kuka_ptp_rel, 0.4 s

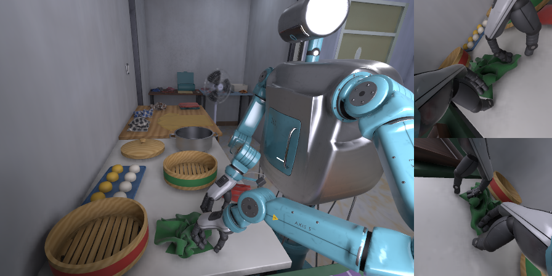R joints 30 3 -72 104 -10 -87 58, 367 78 796, 4 1 -100, 96 26 4, 28, tips 15 25 124, 21 68 125, 4 67 126. L joints 29 57 -55 120 32 -47 27, 412 194 796, 4 -2 -100, -82 57 -4, 23, tips 15 -27 125, 21 -65 126, 4 -65 125. Torso joints 304. Base. Camera 510 601 1274, -18 -92 -36, -98 18 3

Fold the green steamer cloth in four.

R: GRIP(13.1)
R: SET_thumb({thumb_x 0.0, thumb_y 3.6, thumb_z 0.1})
R: SET_index({index_x 0.0, index_y -5.2, index_z 0.1})
R: SET_middle({middle_x 0.0, middle_y -6.3, middle_z 0.1})
L: GRIP(5.9)
L: SET_thumb({thumb_x -0.2, thumb_y -4.4, thumb_z -0.5})
L: SET_index({index_x 0.0, index_y 7.7, index_z -0.3})
L: SET_middle({middle_x 0.0, middle_y 5.2, middle_z 0.1})
